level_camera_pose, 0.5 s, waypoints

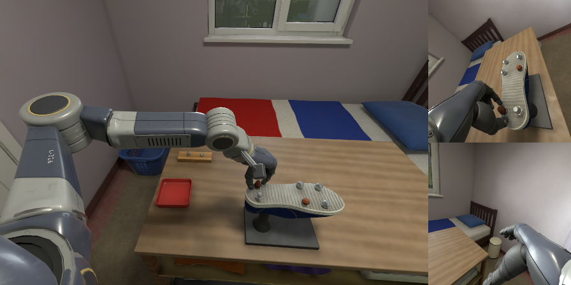R 565 262 -20, 15 79 60, 87 -39 30, 96, tips 15 -12 123, 21 106 124, 4 106 125, -13 107 122, -28 104 102. L 121 443 364, 0 100 0, -90 0 -43, 14, tips 15 -27 124, 15 -67 125, 7 -44 74, -10 -41 66, -22 -39 60. Base. Head 22 39. Camera 636, 0 63 78, 100 0 0
R641566245515579560587461530096t500500500i500500500m500500500r500500500l500500500 L530611341500600500410500457014t500500500i500500500m500500500r500500500l500500500 B500500500 E500500

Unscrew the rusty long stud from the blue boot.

L531611341500600500409500541013i499501500
